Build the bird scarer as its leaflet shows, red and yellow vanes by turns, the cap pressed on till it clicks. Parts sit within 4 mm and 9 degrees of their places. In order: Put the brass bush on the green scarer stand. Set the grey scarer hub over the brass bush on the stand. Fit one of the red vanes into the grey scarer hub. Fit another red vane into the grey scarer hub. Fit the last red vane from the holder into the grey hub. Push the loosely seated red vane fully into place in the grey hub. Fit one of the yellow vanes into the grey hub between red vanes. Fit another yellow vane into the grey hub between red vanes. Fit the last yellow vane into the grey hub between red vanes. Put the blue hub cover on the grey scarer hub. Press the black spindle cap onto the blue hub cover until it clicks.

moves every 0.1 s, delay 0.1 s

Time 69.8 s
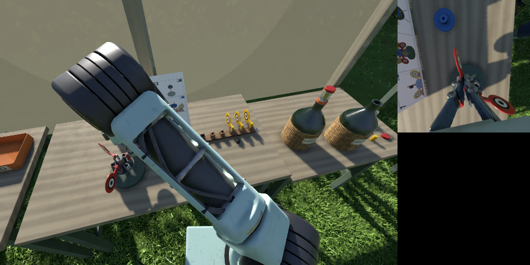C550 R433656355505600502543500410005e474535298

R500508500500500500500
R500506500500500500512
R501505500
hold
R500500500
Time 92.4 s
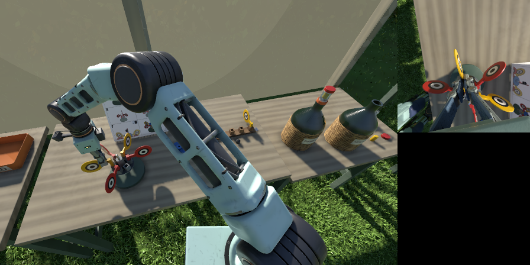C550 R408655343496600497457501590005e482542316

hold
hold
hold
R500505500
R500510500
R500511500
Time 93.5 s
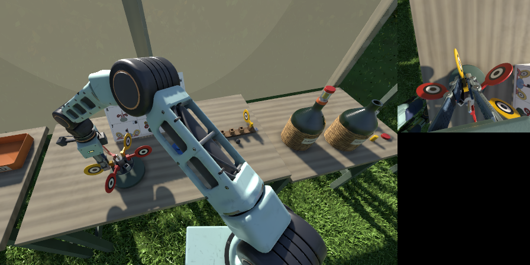C550 R408661343496600498457500590018e480545316

R500499500
hold
hold
R500489500
R500477500
R500463500
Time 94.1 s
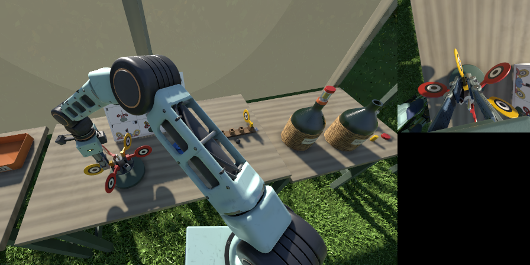C550 R408657343496600498457500590018e481544316

R503457501500501500500
R515459506500504500500
R529471512499508499508
R540488519499512499500
R546502522499514499500
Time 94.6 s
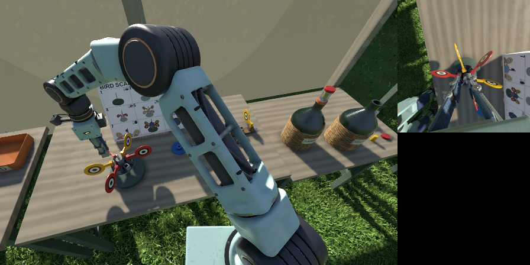C550 R416638347496600498465500594021e489532314

R548508522499515499500
R548508522500515499500
R548507522500515499500
R548507522499515499500
R548507522499514499500
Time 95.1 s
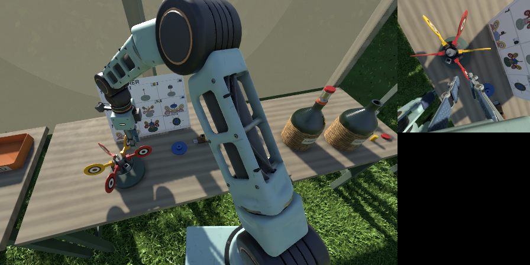C550 R443642359496600498493501600026e503525316

R548508522500515499500
R548508522500515499500
R548507522500514499500
R549508523500515499500
R548507522500515499500
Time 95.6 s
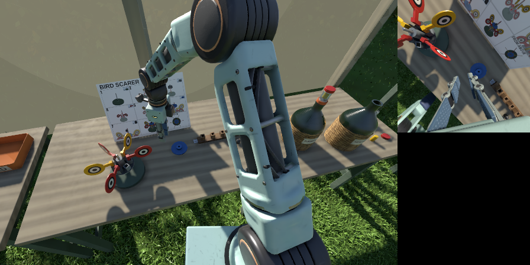C550 R469646371497600499521502598026e514522318

R548508522499515499500
R548508522499514499500
R549508523500515499500
R548507522501515499500
R548507522500514499500
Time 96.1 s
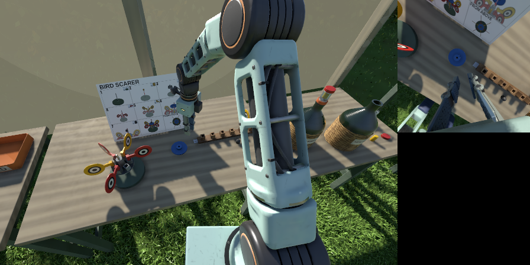C550 R496651383498600499548502588026e525523323

R548507523500515499500
R548508522500515499500
R548507522500515499500
R548507522500514499500
R549507523501514499500
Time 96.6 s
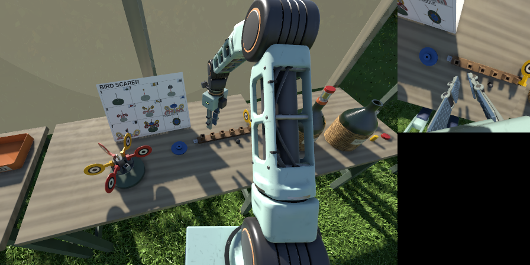C550 R523654395499600499571502571026e534528328

R547508521501515500500
R548508521500515500500
R549507523500515499500
R548507523501515499500
R548508522501515499500
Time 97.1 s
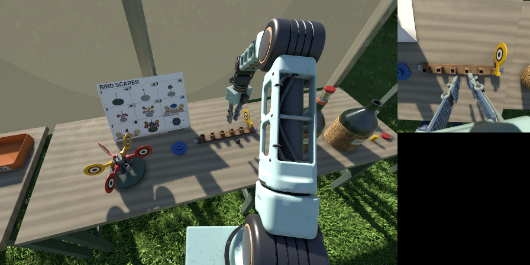C550 R550658407499600499588501548026e545537335

R548508522501514499500
R545510521501513500500
R540513518501512500500
R526515511500508499500
R511514506500504499500
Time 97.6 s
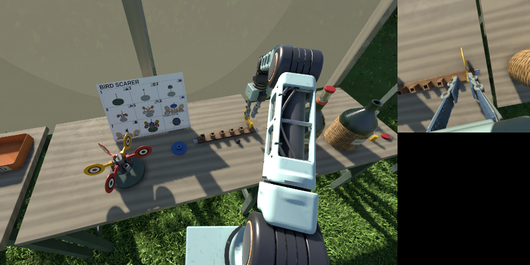C550 R573664418499600500597501526026e555553341

R503509502
hold
R500500500
hold
hold
hold
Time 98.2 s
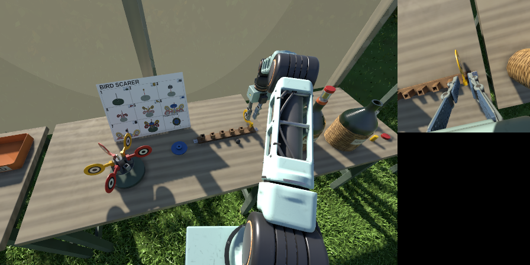C550 R575668419500600500597500524026e556557343

R500509500
R499518500
R499520500
R500514501501499500500
R500508500
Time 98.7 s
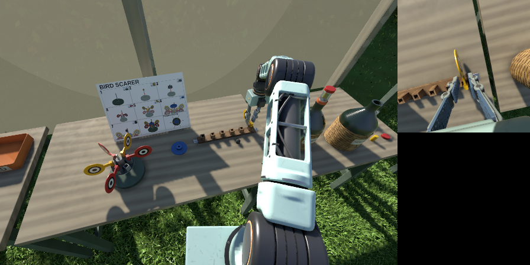C550 R575674419500600500597500524026e557561344

hold
hold
R500499501500500500474
hold
R500500500
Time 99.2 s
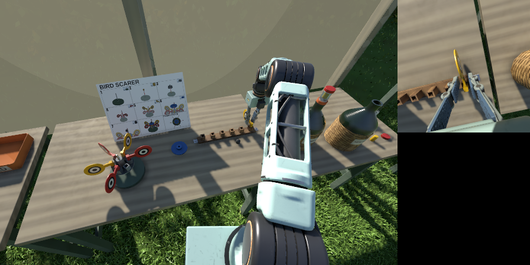C550 R575675419500600500597500525024e557562344

hold
hold
hold
hold
hold
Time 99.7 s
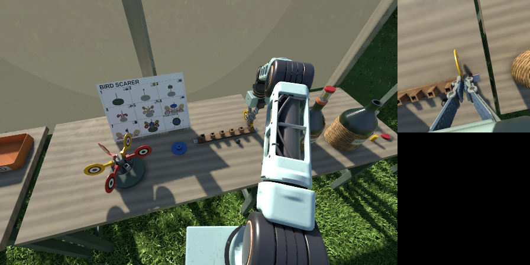C550 R575675419500600500597500525005e557562344

R500498500
R500489500
R500480500
R500475500
R500477500
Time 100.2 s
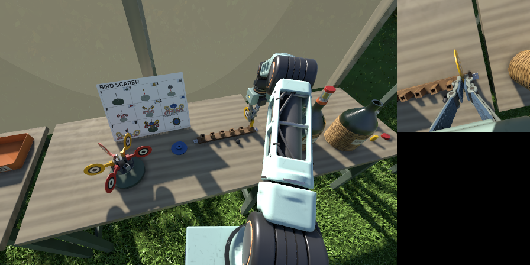C550 R575669419500600500597500524005e557559343

R500486499
hold
hold
hold
R493498494500494500500
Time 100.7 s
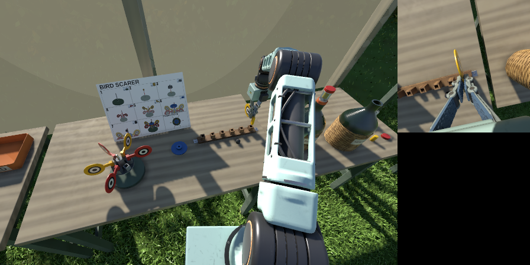C550 R575664419500600500597500524005e556555342

R484495487500487500500
R475491480500479499500
R470490474500474499500
R467490471499471500500
R466490470499470500500
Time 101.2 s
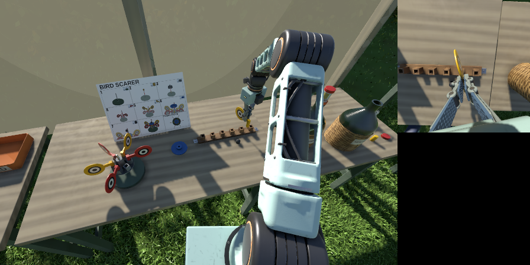C550 R563661409501600501583499556005e553543337

R465490471499470500500
R464489470499469500500
R466489470499470500500
R466489469499470500500
R466490470499470500500
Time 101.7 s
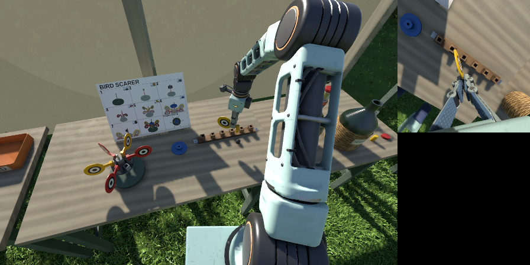C550 R544655392501600500538499592005e548528327

R466490470499470500500
R465489470499470500500
R465489470498470500500
R466490471498470500500
R466490470499470500500
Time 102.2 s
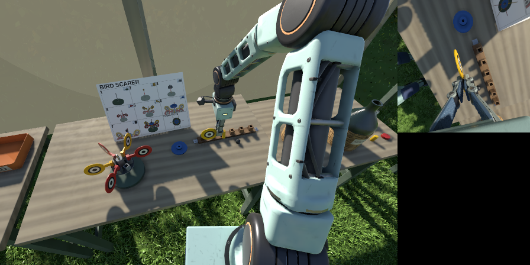C550 R525649376502600500481501598005e544518318

R466489469499470500500
R465489470499469500500
R465491472498469500500
R465492473498470501500
R463493474499471501500
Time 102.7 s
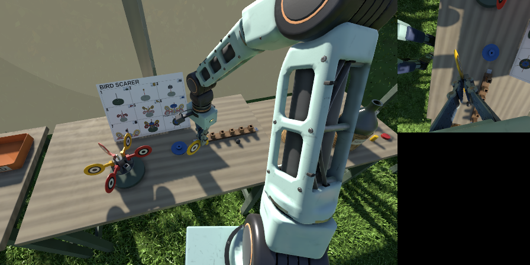C550 R505644360503600499430503571005e540512310

R463495476499470500500
R461497479499470500500
R459499481498470501500
R458500483498470501500
R457501486499469501500
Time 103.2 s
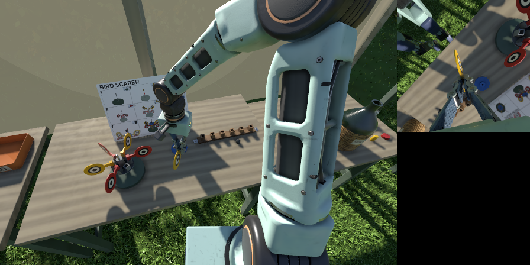C550 R484642348503600498402503521005e534512309

R455503488499470501500
R454505490499470501500
R454507492499470501500
R453509494499470501500
R452510496499471501500
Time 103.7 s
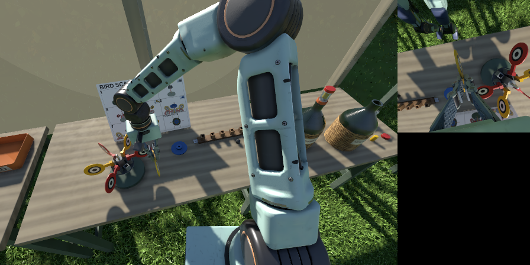C550 R459644342504600498407503463005e524520319

R451511497499471501500
R454511499500472501500
R459510499500475502500
R469507499499482502500
R481504500500488501500
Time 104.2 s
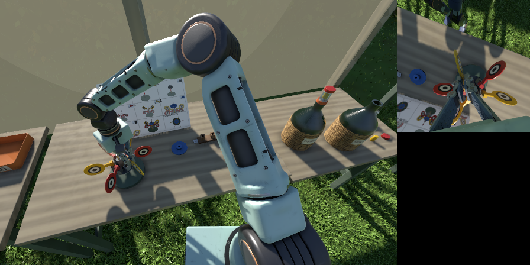C550 R434650341504600498437501422005e508536328

R491502500
hold
hold
hold
R502503500499500500500
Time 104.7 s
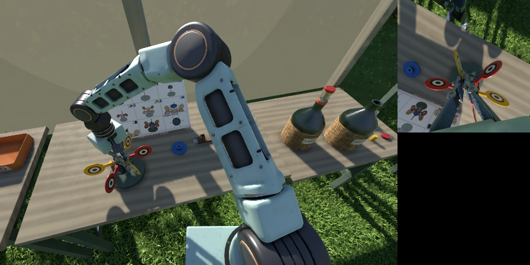C550 R431651341504600498443501418005e504539329

R503506499
R502507499
R501506500
R500505500
R500505500
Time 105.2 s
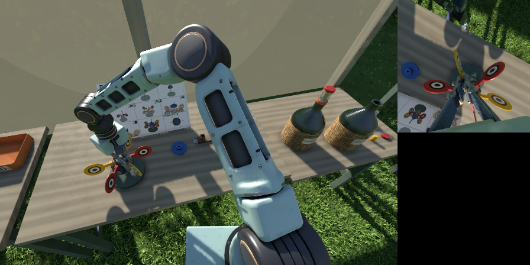C550 R432654341504600497443500418005e504540330

R500506500
R499506500
hold
hold
R500500500
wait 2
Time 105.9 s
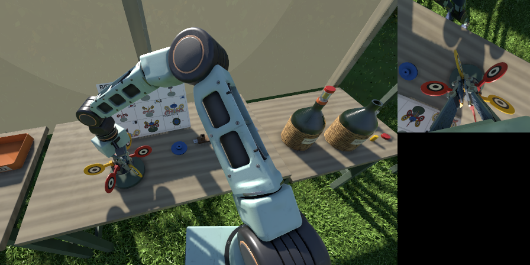C550 R431657341504600497443500418005e503542331

R500505500
R500510500
R500511500
R500508500500500500512
hold
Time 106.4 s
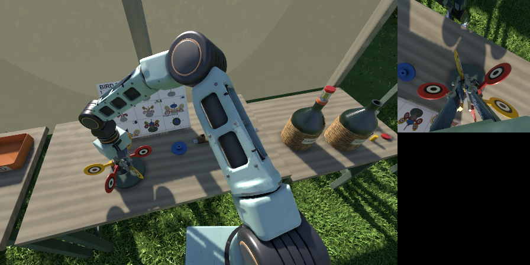C550 R432660341504600497443500418005e503543331

hold
hold
hold
hold
R500491500
R501479501
